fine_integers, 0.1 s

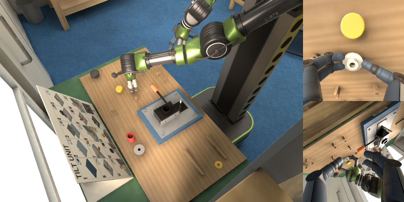R 334 -139 152, 62 24 -74, 19 88 44, 48, tips 0 -33 146, 12 32 147, -12 32 147. L 545 -188 15, 1 3 -100, -26 -97 -4, 32, tips 0 25 128, 12 -25 131, -12 -24 130. Base. Camera 793 457 886, -27 -49 -83, -85 53 -4
33402,-13853,15225,4398,24316,4881,4780,0,-3286,14559,1151,3209,14651,-1152,3199,14682,54519,-18775,1462,-30801,4013,-117,3244,0,2464,12849,1151,-2530,13059,-1152,-2449,13021,0,0,0

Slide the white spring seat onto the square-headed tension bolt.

33391,-13832,15224,4397,24318,4876,4812,0,-3299,14557,1151,3221,14644,-1152,3244,14674,54489,-18719,2062,-30806,3923,-108,1744,0,1829,12551,1152,-1918,12861,-1152,-2039,12911,4,12,1
